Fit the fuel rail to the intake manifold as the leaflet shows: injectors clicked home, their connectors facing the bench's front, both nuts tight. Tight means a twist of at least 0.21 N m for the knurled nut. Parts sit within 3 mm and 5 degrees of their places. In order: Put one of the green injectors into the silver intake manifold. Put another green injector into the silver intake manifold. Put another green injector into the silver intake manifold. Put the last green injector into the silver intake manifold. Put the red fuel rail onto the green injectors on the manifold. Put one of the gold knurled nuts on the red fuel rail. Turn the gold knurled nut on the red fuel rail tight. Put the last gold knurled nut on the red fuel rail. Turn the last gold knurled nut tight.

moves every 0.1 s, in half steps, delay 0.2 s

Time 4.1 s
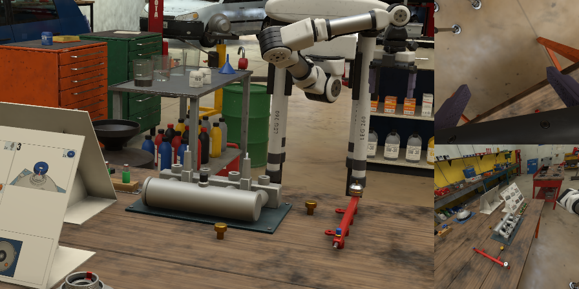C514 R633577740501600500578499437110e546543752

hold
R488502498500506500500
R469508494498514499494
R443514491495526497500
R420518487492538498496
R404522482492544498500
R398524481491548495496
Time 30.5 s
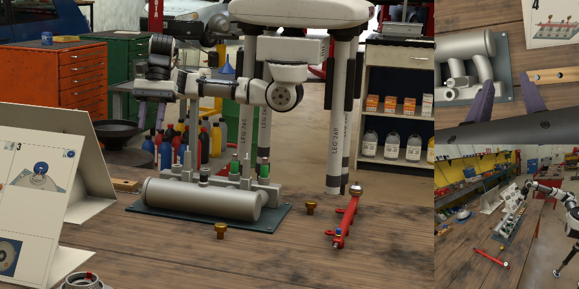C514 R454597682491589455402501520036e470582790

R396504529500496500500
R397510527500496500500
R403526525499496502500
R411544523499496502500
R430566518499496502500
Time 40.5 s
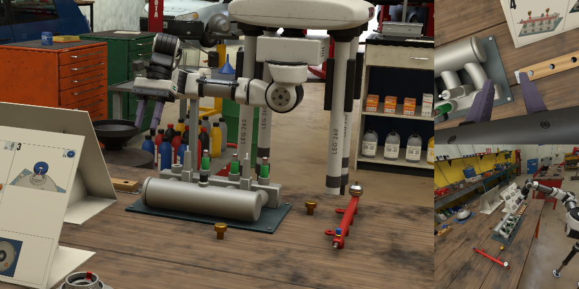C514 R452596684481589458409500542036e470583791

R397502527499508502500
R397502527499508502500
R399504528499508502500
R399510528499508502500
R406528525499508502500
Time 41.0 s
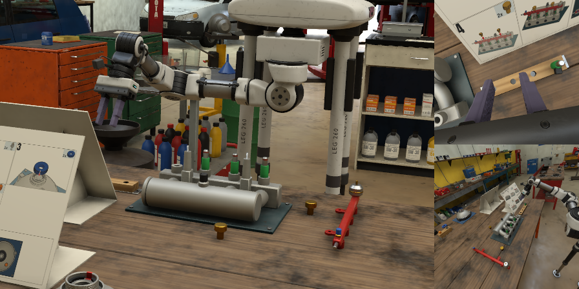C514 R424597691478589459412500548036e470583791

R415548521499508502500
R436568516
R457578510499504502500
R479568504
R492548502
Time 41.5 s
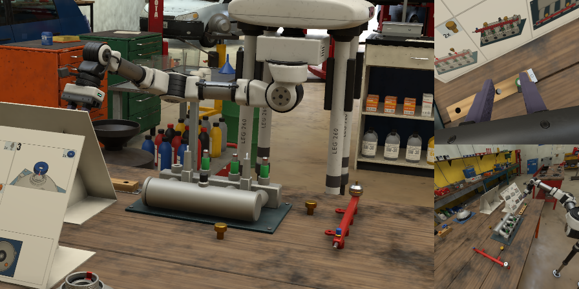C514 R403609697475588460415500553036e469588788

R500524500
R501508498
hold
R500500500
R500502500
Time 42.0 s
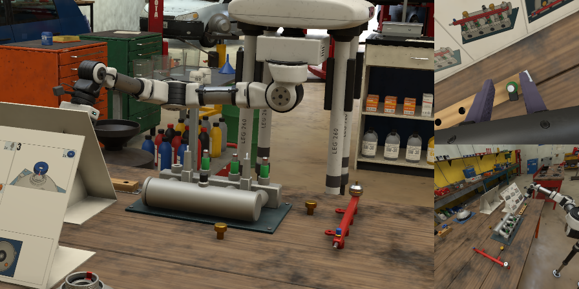C514 R401618698475588460415500553036e470591789

R500514504500502500500
R501526507501502498500
R499534506501502498500
R500538504
R501542503
R500540500
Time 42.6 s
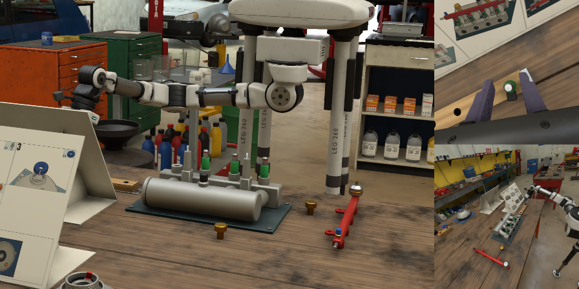C514 R401624699475588461416500555036e470595790

R498534499
R500530500
R500518500
hold
hold
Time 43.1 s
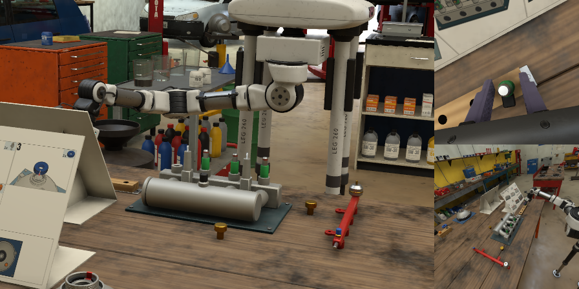C514 R401633699475588461416500555036e471599791

R500498500500500500464
hold
hold
hold
hold
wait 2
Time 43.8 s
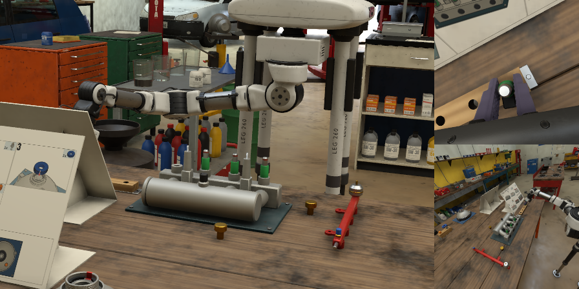C514 R401633699475588461416500554019e471599791

hold
R500484500
R500466500
R502446501
R503432499e493470492
R511418497
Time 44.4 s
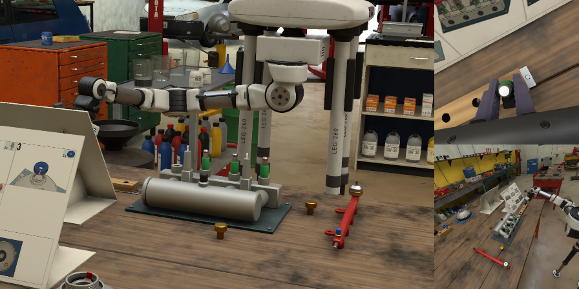C514 R401627699475588461416500555019e471596791

R525414493500498500500
R555432485502494501500
R581462479502490501500
R595486474501490498500
R598498473499490497500
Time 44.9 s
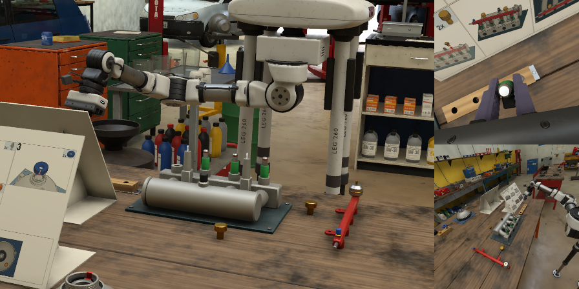C514 R412609696475588460414499551019e470588792

R600502474501488498500
R600502474501488498500
R601502472501488498500
R601504472500490500500e499512493
R601502472500490500500
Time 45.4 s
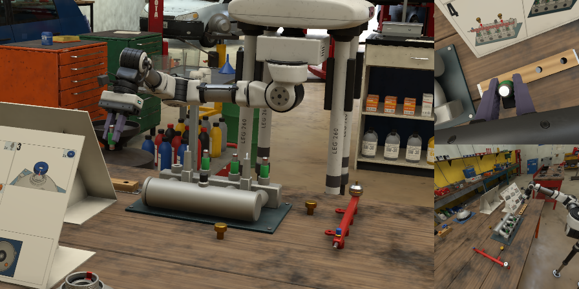C514 R438608689480589458409500542019e471590795

R598502473499488497500
R595504474501488498500
R593506474500490500500
R587508476500492500500
R577512477
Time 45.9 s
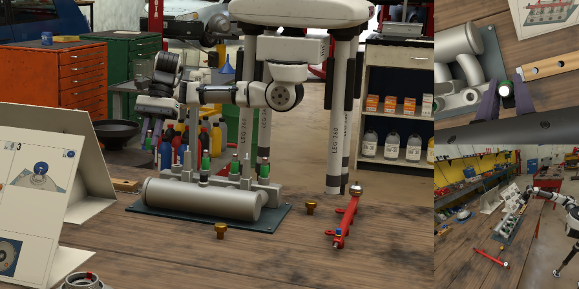C514 R465608682484588456406499534019e470591791

R559514481
R542512487500498500500
R522506494
hold
hold
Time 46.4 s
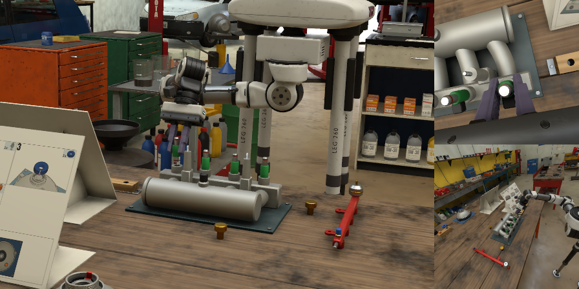C514 R479611678485588456405499531019e469591786

hold
R498510499498498499500
R498518499
R497520501500498500500
R497518501
R500518500
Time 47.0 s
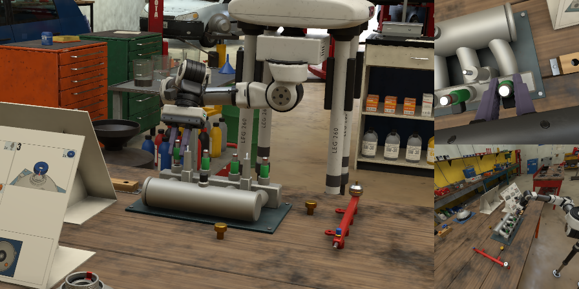C514 R479614678486588455405500530019e470593787

R500520500
R500520500
R500520500
R500522500
hold
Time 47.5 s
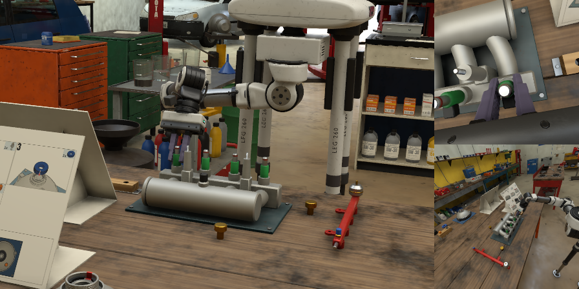C514 R479617678486588454405500530019e470595788

hold
R500514500
R500508500
R500502500
R500496500
hold
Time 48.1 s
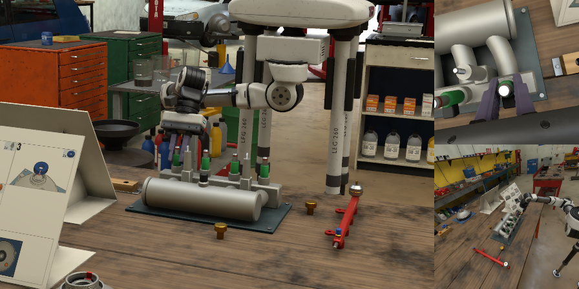C514 R479617678486588455405500530019e470595788

hold
hold
R500498500
R500500500501500498517
hold
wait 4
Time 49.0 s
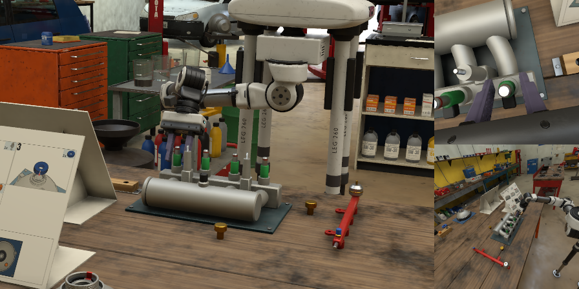C514 R479617678486588455405500530036e470595788

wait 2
R500484500
R500462500
R502436501
R505418498
R525418489
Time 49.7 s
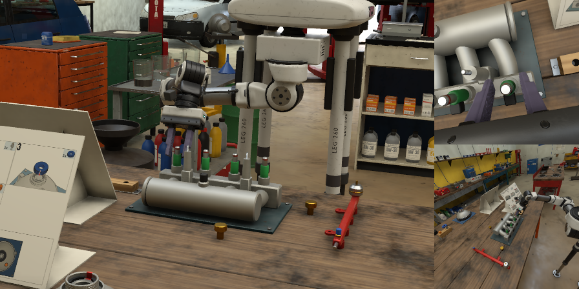C514 R479609678486588455405500530036e469590787

R548430477
R573460465e492462440
R588488458501500498503e495474428
R594502456e498478423
R594504456501498498500
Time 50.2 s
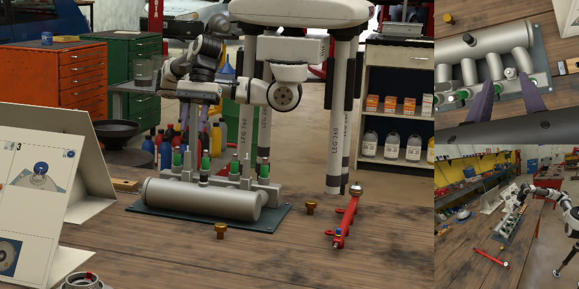C514 R493595671487588455405501530036e467578773

R594504456499498497500
R595504455
R595502455499500497500
R595502455
R594502456501500498500
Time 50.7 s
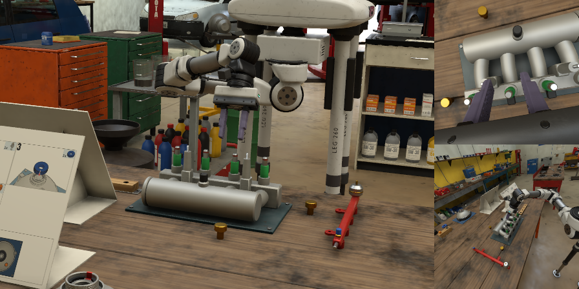C514 R519596659488589455404502530039e470571751

R594502456499500497500
R595502455499498497503
R595502455499498497500e546486411
R594502456e552488412
R594502456499500497500
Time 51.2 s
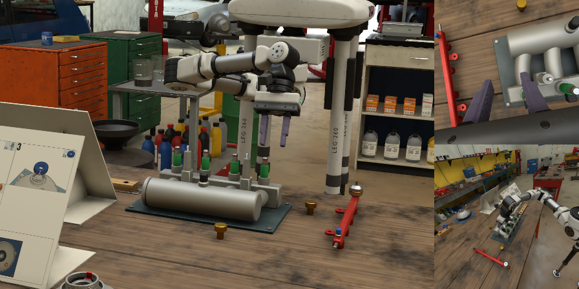C514 R545597647490589456404504529043e480564727

R596502456
R596502456499500497500
R592508456501500498500
R587516455501500498503
R577538457503500499500
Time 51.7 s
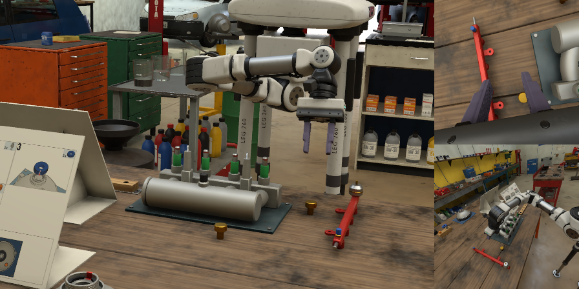C514 R570598636491590456405505529042e498560705

R561562461503500502500
R536580470503500502500
R515584478505500503500
R501570487502502504500
R498550495502502504500e505530491
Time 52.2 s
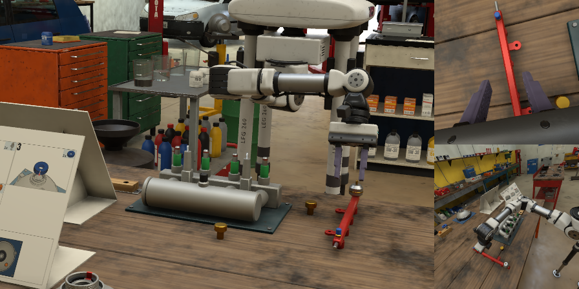C514 R584614627489591460405502530045e511566694

R498524499e499520497
R498508499e497506501
hold
hold
R502516504
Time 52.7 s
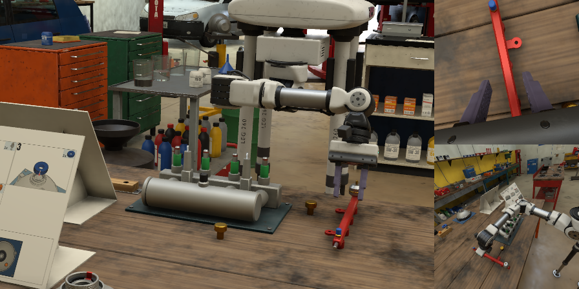C514 R584621626488591461405500531045e512570693

R504532509
R505542512
R503546511
R502548508
R502546504
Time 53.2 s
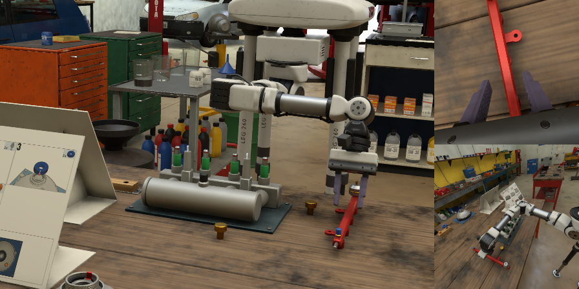C514 R585629628488591461405500531045e511574692

R502540501
R500534500
R500520500
hold
hold
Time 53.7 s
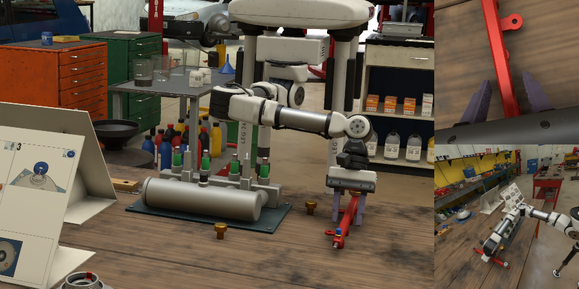C514 R585639629488591461405500530045e511578692

R500500500500500500460
R500500500500500500460
R500500500500500500460
R500500500500500500463
hold
hold
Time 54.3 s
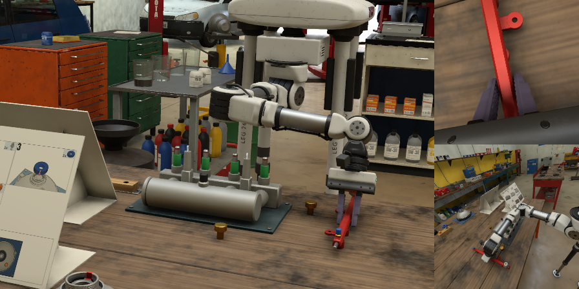C514 R585639629488591461405500530018e511578692

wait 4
R500482500
R500460500
R499432502
R499410502
R501398503
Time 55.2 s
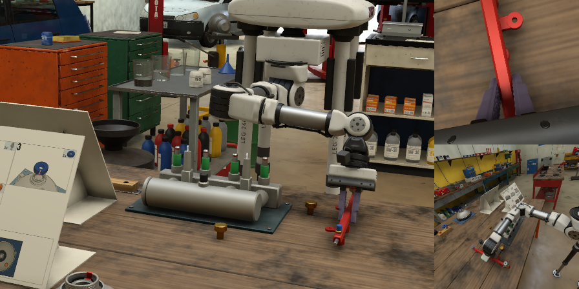C514 R585634629488591461405500530018e511575692

R499394502500498500500
R496394502500496500500
R489398507502494501500
R466416520506482501500
R440440533508466502500
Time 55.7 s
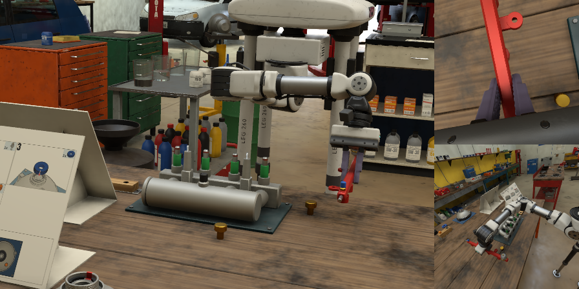C514 R584607629489591461404500529018e511561695

R421468542511456501500
R413490547511450501500e415534565
R411500548511448501500e420540568
R408502549509448500500
R410500550507448499500
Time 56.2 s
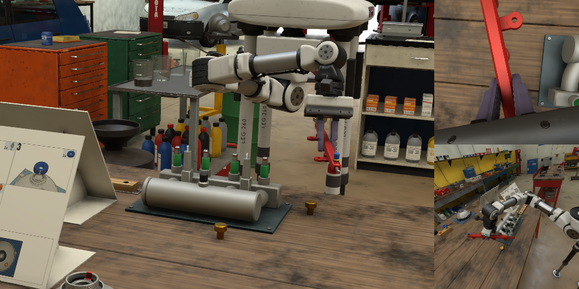C514 R566596639501594466400498492018e492564710

R410502550505448498500
R410502550504448498500
R410500550502448497500
R410498550500448496500
R411500548498448495500e469534575
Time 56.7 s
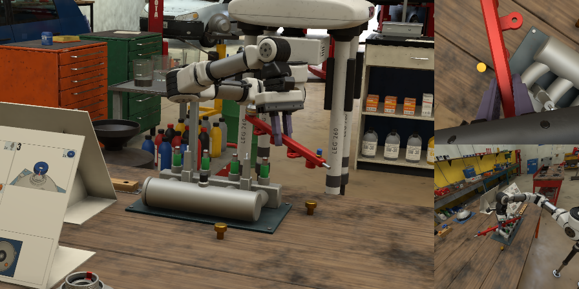C514 R542596652517595475417501445018e476576731

R411500548497450494500e470522577
R411498548494450494500
R413500547492452493500
R422508541492456493500
R448520526496470495500
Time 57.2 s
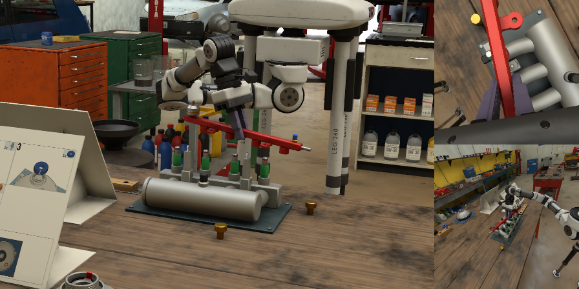C514 R517596665533593484452501412018e469586750

R476528514498486499500e490460550
R491522504e492448542
Re497478517
R501500498500500500500
hold
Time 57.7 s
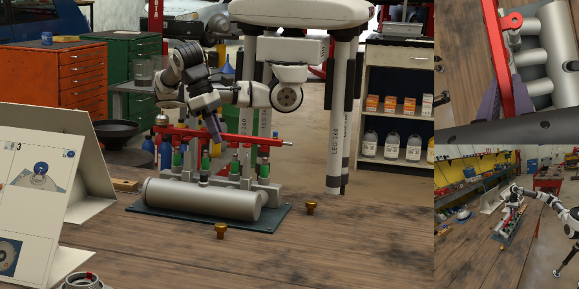C514 R508601670539591487469500405018e468584758

hold
hold
R499498502
hold
hold
hold
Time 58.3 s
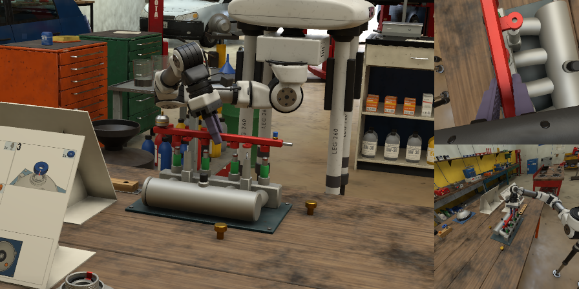C514 R508601670539591487469500405018e468584758

R502506501
R503516502502502501500
R503518502
R502516501
R501514503
R499514502
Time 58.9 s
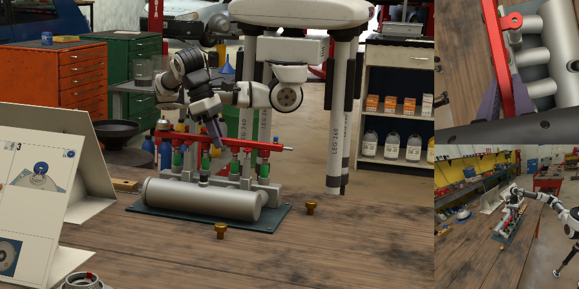C514 R508605670539591488469500405018e468586759

R500514500
R500514500
R499512502
R499512502
hold
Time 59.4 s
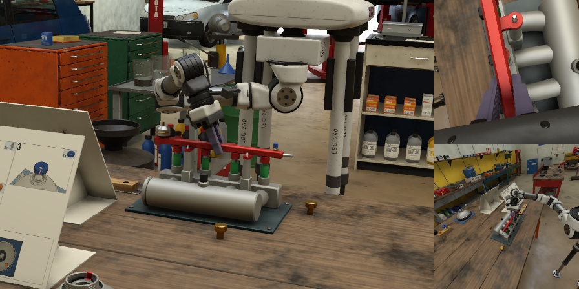C514 R508608670539591487469500405018e468588760

hold
R498500499500500500500
hold
hold
R500500500
R500498500
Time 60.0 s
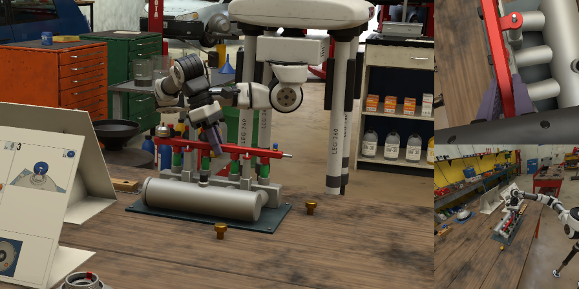C514 R508608670539591487469500405018e468588760

hold
hold
hold
R500500500500500500518
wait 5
R500498500
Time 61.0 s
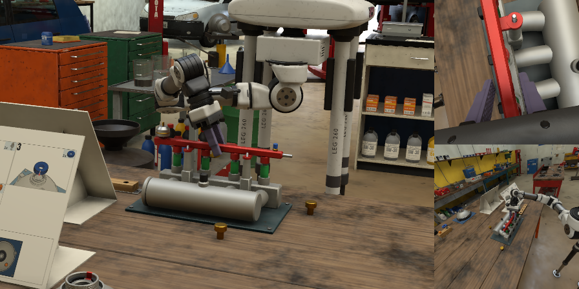C514 R508608670539591487469500405036e468588760

R501488503
R503472502
R507444499502504501500
R519426495502510504503
R551444483503526511500
R579472474502542517505
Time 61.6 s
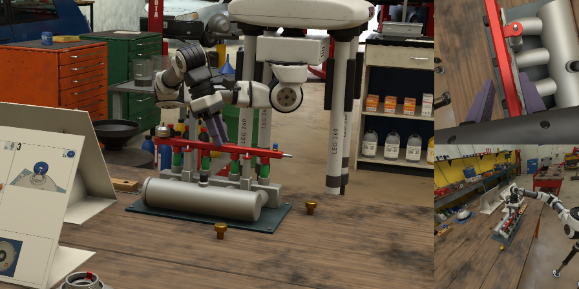C514 R510597670537592486465500406036e468581758

R593492470500548521500
R593498470496550519504
R593500470493552517500
R593498470491552516500
R595498471489552515500e548430424
